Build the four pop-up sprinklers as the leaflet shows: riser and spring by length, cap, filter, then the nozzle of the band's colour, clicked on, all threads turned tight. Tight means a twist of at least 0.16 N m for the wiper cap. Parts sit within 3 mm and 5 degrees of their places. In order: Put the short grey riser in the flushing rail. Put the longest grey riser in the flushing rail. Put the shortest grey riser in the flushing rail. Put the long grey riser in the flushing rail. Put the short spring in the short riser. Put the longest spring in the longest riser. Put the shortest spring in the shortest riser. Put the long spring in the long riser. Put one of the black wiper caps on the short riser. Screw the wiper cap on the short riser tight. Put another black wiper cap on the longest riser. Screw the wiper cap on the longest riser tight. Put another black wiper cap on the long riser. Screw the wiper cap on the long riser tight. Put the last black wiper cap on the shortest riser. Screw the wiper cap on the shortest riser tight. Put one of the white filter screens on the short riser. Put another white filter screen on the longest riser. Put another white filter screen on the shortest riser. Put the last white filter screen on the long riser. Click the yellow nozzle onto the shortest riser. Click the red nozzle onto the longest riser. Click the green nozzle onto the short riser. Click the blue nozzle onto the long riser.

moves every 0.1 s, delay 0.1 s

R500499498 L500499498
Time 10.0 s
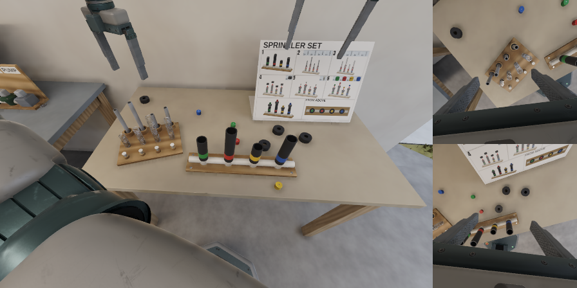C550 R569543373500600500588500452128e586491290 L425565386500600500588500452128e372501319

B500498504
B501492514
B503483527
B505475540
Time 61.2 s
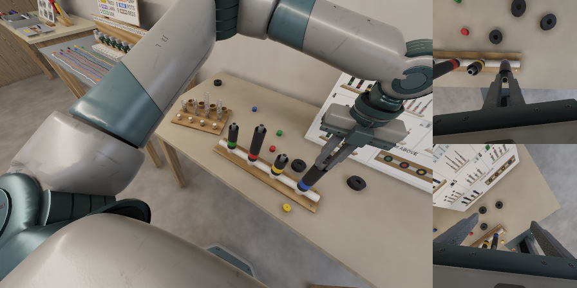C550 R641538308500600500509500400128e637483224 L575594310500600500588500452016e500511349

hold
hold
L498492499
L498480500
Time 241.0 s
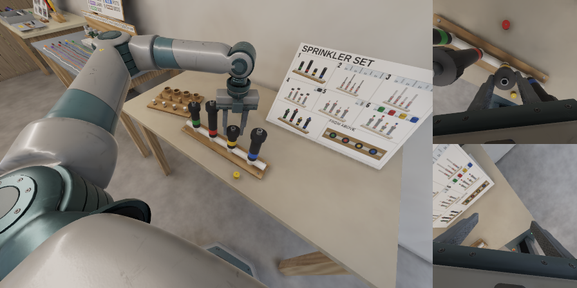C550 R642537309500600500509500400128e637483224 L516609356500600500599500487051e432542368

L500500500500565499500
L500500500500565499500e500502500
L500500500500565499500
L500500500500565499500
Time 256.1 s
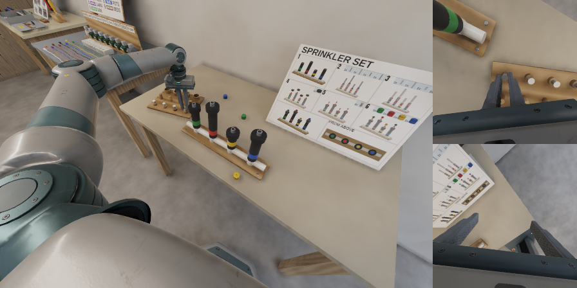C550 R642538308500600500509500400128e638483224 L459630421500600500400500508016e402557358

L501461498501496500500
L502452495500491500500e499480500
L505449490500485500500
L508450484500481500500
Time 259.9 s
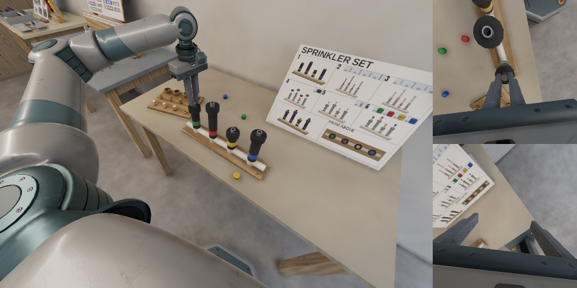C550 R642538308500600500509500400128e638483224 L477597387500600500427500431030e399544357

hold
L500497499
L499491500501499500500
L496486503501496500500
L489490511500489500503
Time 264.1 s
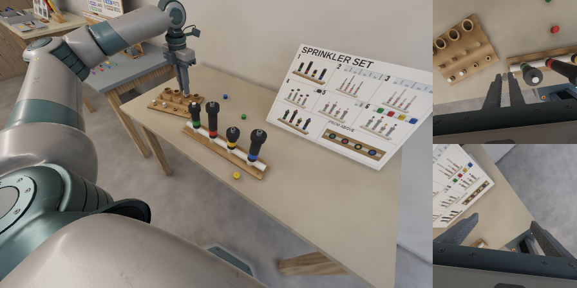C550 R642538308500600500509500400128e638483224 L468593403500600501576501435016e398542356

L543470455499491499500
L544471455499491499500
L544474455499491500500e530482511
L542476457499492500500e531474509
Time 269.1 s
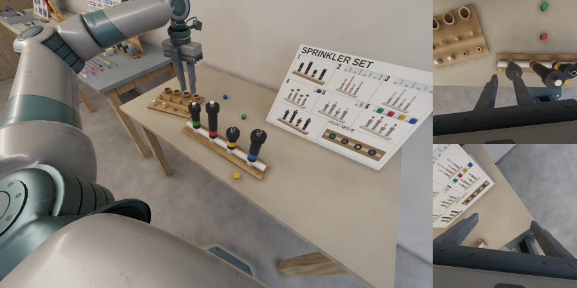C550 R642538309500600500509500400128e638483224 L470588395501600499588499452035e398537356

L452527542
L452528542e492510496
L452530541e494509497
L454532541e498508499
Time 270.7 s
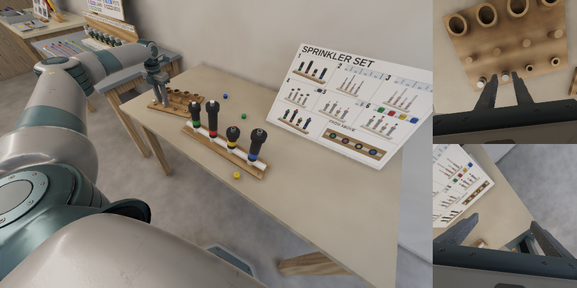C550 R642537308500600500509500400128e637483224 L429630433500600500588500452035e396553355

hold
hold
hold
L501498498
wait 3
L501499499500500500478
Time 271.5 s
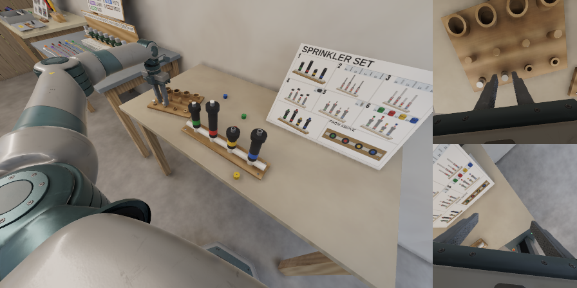C550 R642537308500600500509500400128e637483224 L429630433500600500588500452035e396553355

hold
hold
hold
L500496498
L500485498
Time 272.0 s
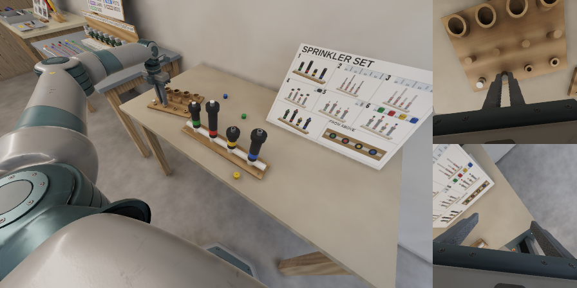C550 R642537308500600500509500400128e637483224 L429630433500600500588500452016e396553355

L501471499e501488500
L506459498e502483501
L514455497e506482504
L530459494e512485506
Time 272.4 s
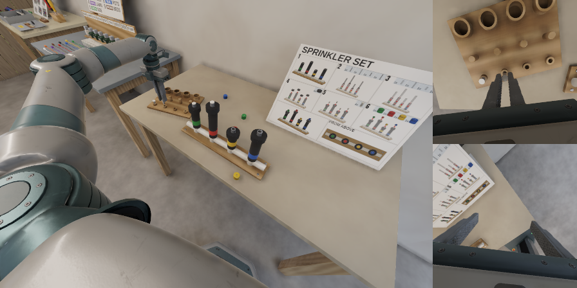C550 R642538308500600500509500400128e638483223 L429623433500600500588500452016e395551354

L546464492e519487510
L558471488e525489514
L563477484e526490513
L565481480
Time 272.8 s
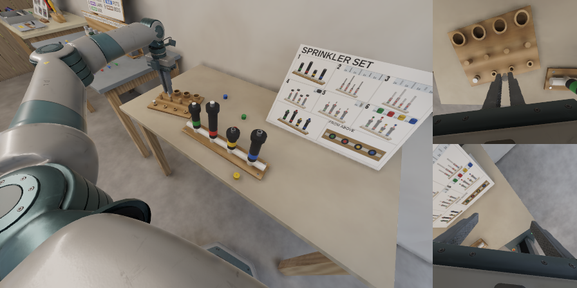C550 R642538309500600500509500400128e638483224 L445610431500600500588500452016e401545358

L564484477500500500500
L563484473
L562486470
L560488465
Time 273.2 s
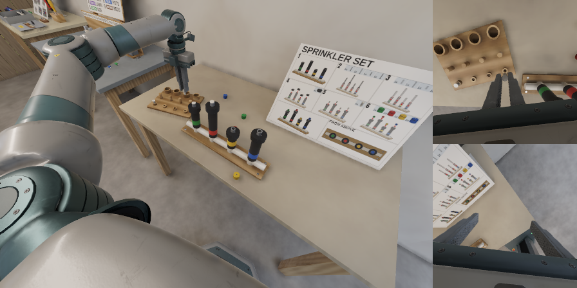C550 R642537308500600500509500400128e637483224 L464605424500600500588500452016e407543361

L557489462e524495509
L555489458e523493508
L552489455e522493507
L549490450e520495506
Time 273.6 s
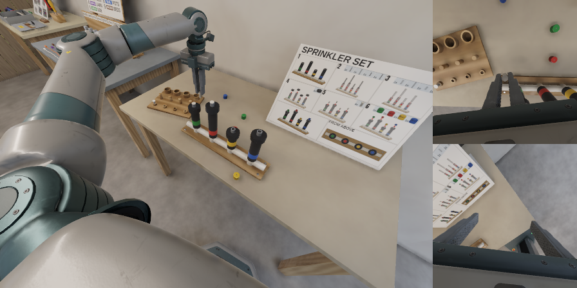C550 R642538308500600500509500400128e637483223 L484601412500600501588501452016e414542363

L545491447e521496506
L541491444e522496506
L538492442e520496505
L534492440e522495505
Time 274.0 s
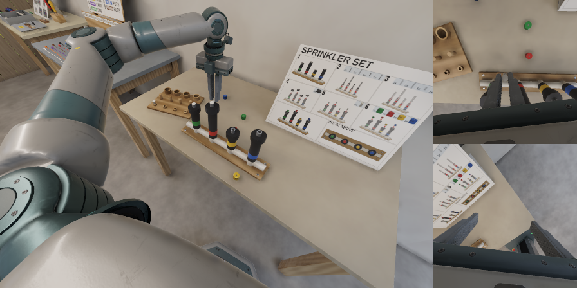C550 R642538308500600500509500400128e637483223 L500599394500600501588501452016e421540365

L531492438e521493504
L528493437e521493504
L524493438e523495504
L518495447e520495503
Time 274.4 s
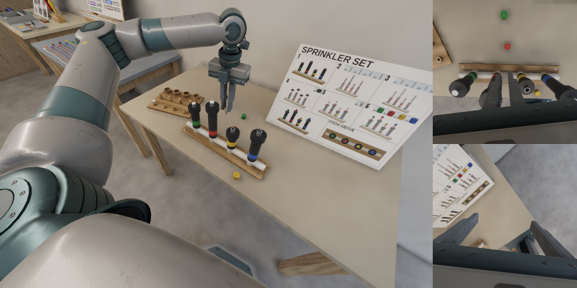C550 R642538308500600500509500400128e637483224 L512596374500600501588501452016e427537366

L512496458e516498503
L507497475
L503498488
hold
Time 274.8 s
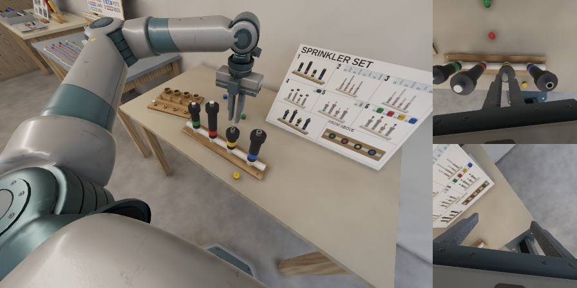C550 R642539309500600500509500400128e637483224 L517595358500600501588500452016e433536367

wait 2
L499499499
hold
L498499499
hold
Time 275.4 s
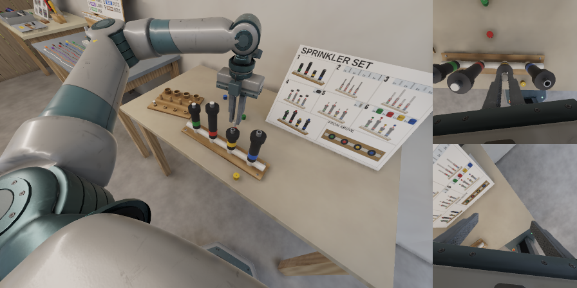C550 R642539308500600500509500400128e638484224 L517595358500600500588500452016e433536368

hold
hold
L497504497
L496507495
L496509495
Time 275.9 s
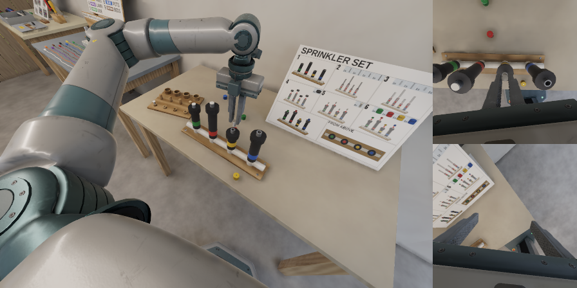C550 R642539308500600500509500400128e638484224 L517596358500600500588500452016e433536367

L498508496
L499505498
L499502499
hold
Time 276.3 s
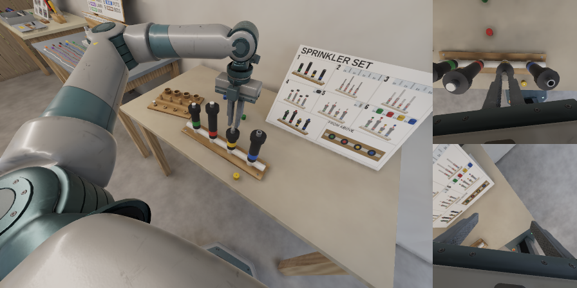C550 R642539308500600500509500400128e638484224 L516599356500600500588500452016e432538368

hold
L499504499
L499509499
L499513499
L500513500
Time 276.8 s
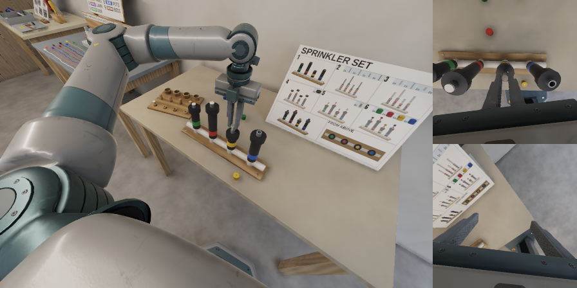C550 R642539308500600500509500400128e638484224 L516600356500600500588500452016e432539368

L500509500
hold
hold
hold
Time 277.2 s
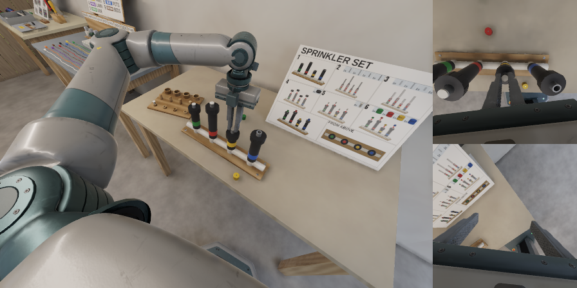C550 R642539308500600500509500400128e638484223 L516604357500600500588500452016e432541368

L499499499500500500516
hold
hold
L499499499
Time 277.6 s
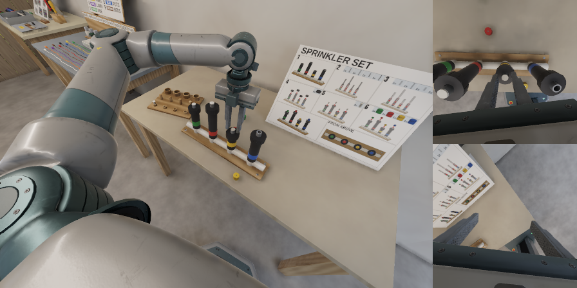C550 R642539308500600500509500400128e638484224 L516604356500600500588500452032e432541368

L499497499
L499485499
L497471500
L493454504500500500503
L486446510
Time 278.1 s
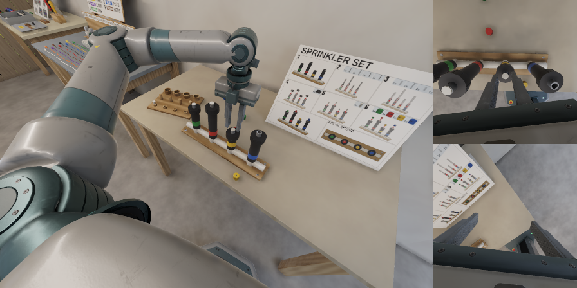C550 R642539308500600500509500400128e638484223 L516598357500600500588500452032e431537367

L474448520e478476492
L463458528e469483490
L454473535e459492488
L449485539
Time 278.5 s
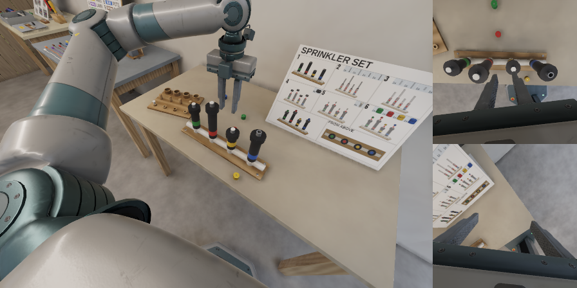C550 R642539308500600500509500400128e637483224 L509583363500600500588500452035e425531365

L446497541
L445504542
L446510541
L446513541
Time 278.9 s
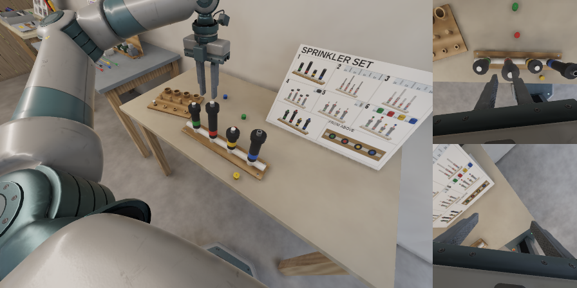C550 R642538308500600500509500400128e638483224 L491580377500600499588499452035e410532361

L447516541
L447518541e471511486
L448520540
L448520540
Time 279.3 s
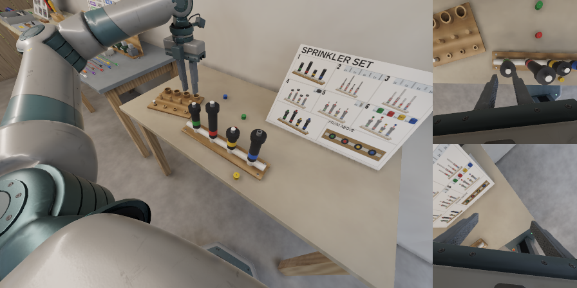C550 R642538308500600500509500400128e638483224 L471586393500600499588499452035e396538355

L449522539
L449523539
L450525539
L450525539e492508495
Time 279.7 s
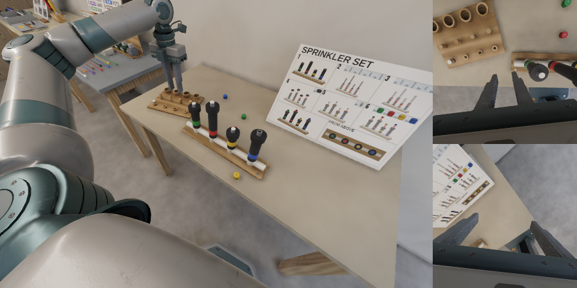C550 R642538309500600500509500400128e638483224 L456593405500600499588499452035e391541352

L451527539e495507496
L451528538
L452530538
L453530537
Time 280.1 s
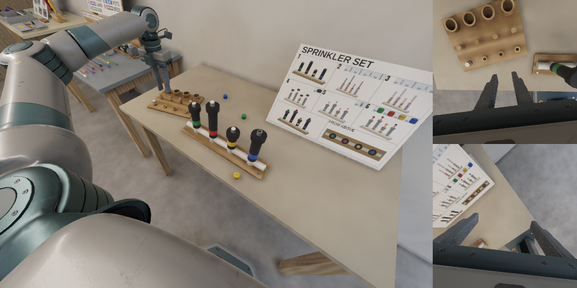C550 R642538308500600500509500400128e638483224 L439602419500600499588499452035e389543350

L454533537
L456536535
L462540531
L468543526e521514512
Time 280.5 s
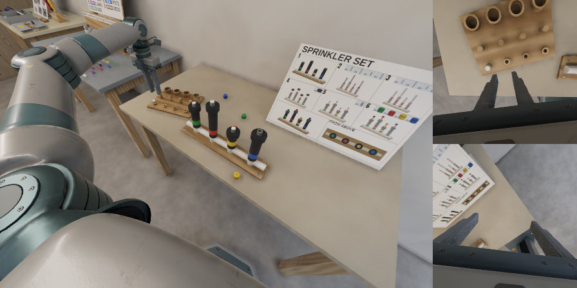C550 R642537309500600500509500400128e638483224 L422613432501600499588499452035e392547353

L480541517e518515509
L490535509
L498522502
hold
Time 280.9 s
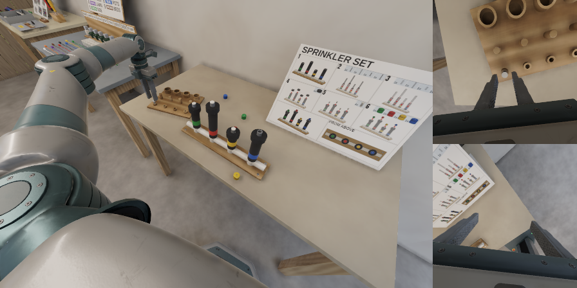C550 R642538308500600500509500400128e638483223 L413628439500600499588499452035e397553355

hold
hold
hold
hold
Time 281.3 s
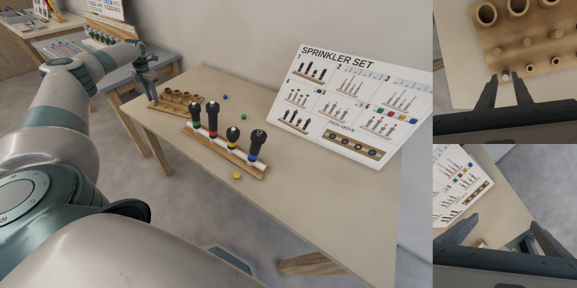C550 R642538308500600500509500400128e638483224 L413631439500600500588500452035e397554356

L502498499
hold
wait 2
L501498498500500500478
hold
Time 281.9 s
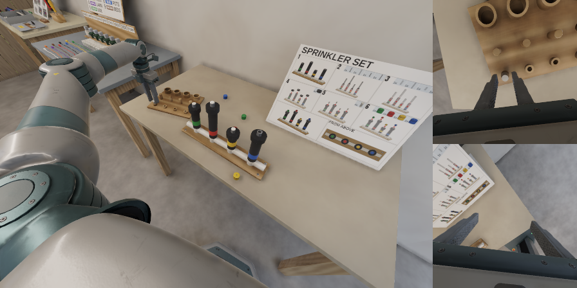C550 R642538308500600500509500400128e638483224 L414631439500600500588500452035e397554356

hold
hold
L500496499
L500484499
L501469499
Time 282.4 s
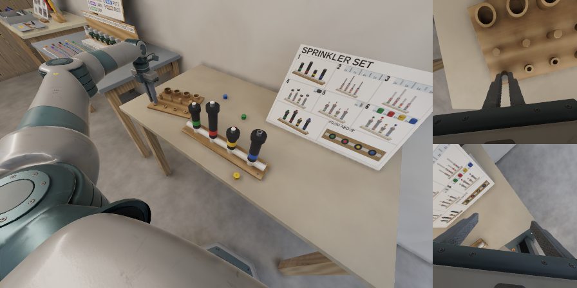C550 R642538308500600500509500400128e638483224 L414631439500600500588500452016e397554356

L506454496
L514446492
L527446486
L539450480500500500500e497479497
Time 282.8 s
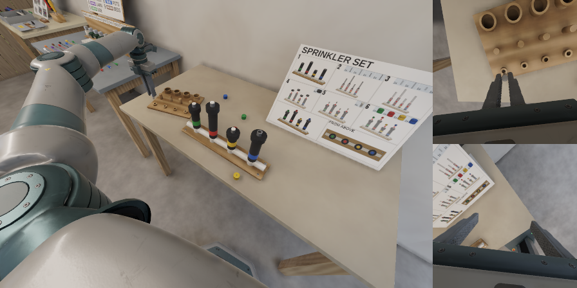C550 R642538308500600500509500400128e638483223 L416616438500600500588500452016e395548355

L549457475
L554463471
L557468469
L558471468
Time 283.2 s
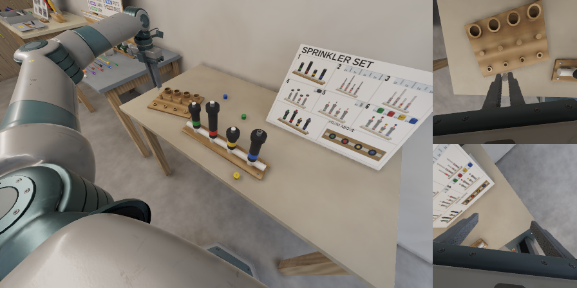C550 R642538308500600500509500400128e638483224 L430603431500600501588501452016e394543354

L558474466
L559476464e514490507
L559478463
L559480461
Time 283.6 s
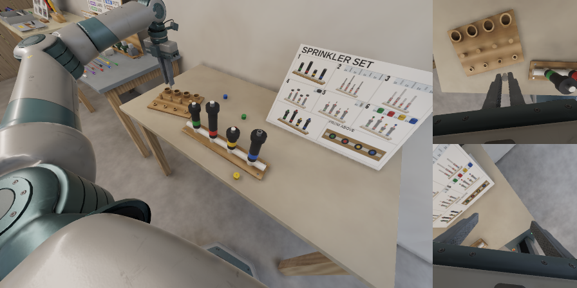C550 R642538308500600500509500400128e638483224 L450594420500600501588501452016e396540355

L558481460
L558483459
L557484458e525489511
L556485457
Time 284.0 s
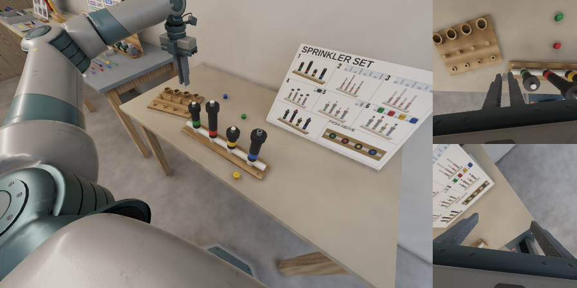C550 R642538308500600500509500400128e637483224 L472586406500600501588501452016e404536359

L556485456
L554487454
L554488453
L553489453
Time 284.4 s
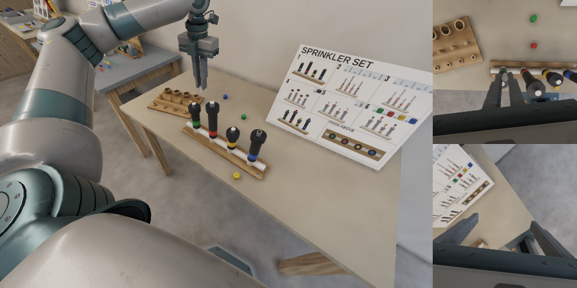C550 R642538308500600500509500400128e638483224 L488583393500600501588501452016e411534361

L552490452e540488510
L551491450
L550492449
L548493448
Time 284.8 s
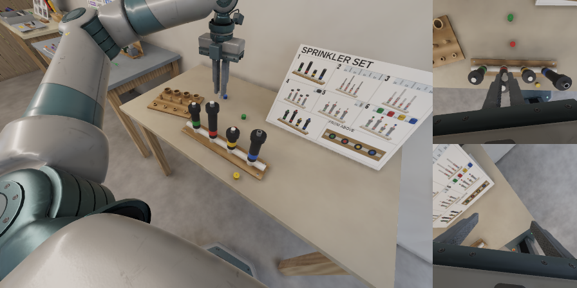C550 R642538308500600500509500400128e637483224 L506579377500600500588500452016e424530365

L547496447
L546498447
L545501447e550491502
L543504448e550492500
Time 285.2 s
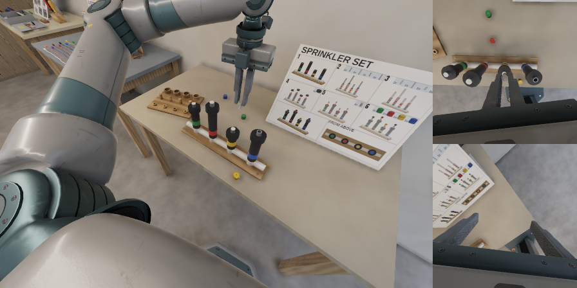C550 R642538308500600500509500400128e637483224 L523578359500600500588501452016e440527367

L534510457
L523513468
L511511483
L504506493
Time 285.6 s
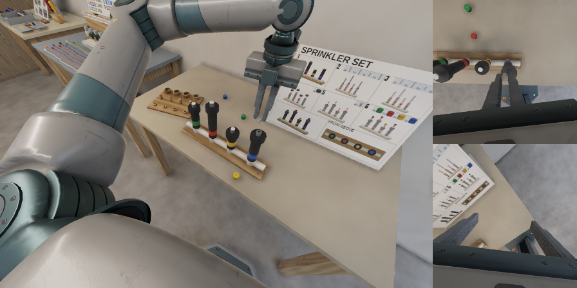C550 R642538308500600500509500400128e637483224 L535581344499600500588501452016e454525367

hold
hold
hold
hold
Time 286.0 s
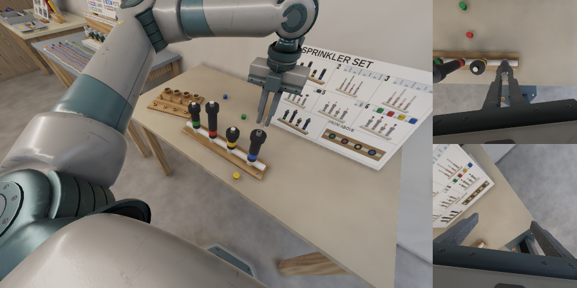C550 R642538308500600500509500400128e637483224 L537582342500600500588500452016e456525367

hold
L498500500
L497500500
hold
hold
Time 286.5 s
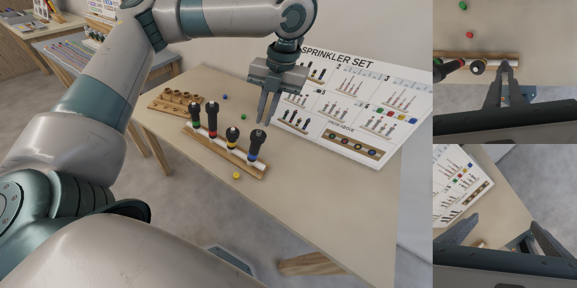C550 R642538308500600500509500400128e637483224 L536583342500600500588500452016e456526367

hold
L497503497
L496507495
L496509495
L497508497
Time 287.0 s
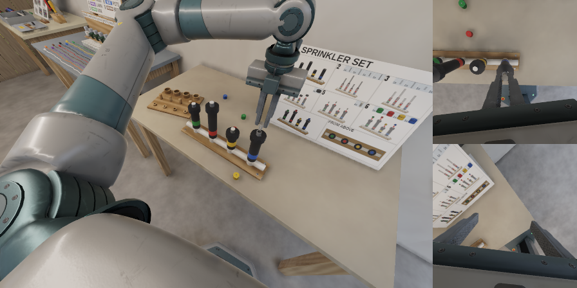C550 R642538308500600500509500400128e637483224 L536584341500600500588500452016e455526367

hold
L499502499
hold
hold
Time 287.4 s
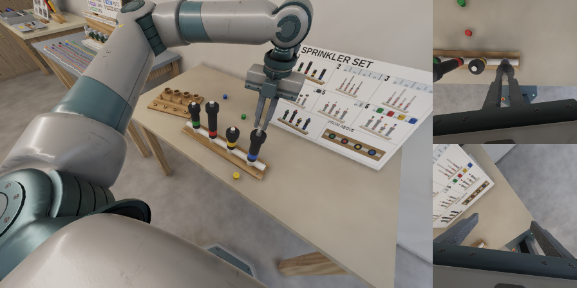C550 R642538308500600500509500400128e637483224 L535586341500600500588500452016e455528367

hold
L499504499
L499509499
L499513499
L499512500
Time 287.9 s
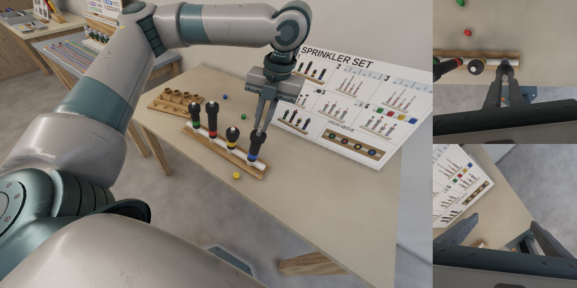C550 R642538308500600500509500400128e637483224 L535588341500600500588500452016e455528367

L499508500
hold
hold
hold
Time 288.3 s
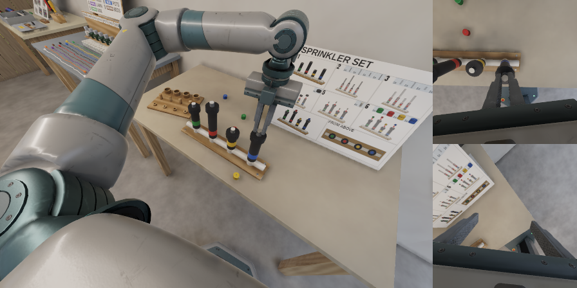C550 R642538308500600500509500400128e637483224 L535591341500600500588500452016e455531368

L498499499500500500516
hold
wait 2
L499498499
L499492499
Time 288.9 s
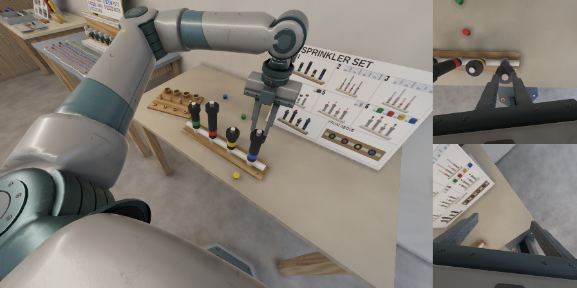C550 R642538308500600500509500400128e637483224 L535591341500600500588500452032e455531368

L497485497501500500500
L490487491502500499500
L482496482503500499516
L474513475503500498500
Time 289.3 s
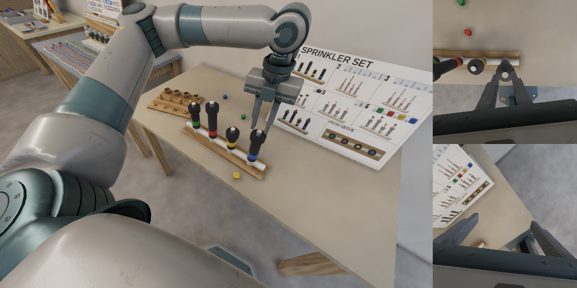C550 R642538308500600500509500400128e637483224 L534587340500600501588500452032e455528367

L470528471504500498500
L471542473504500497500
L475550476504500497500e491526503
L480556482504500497500
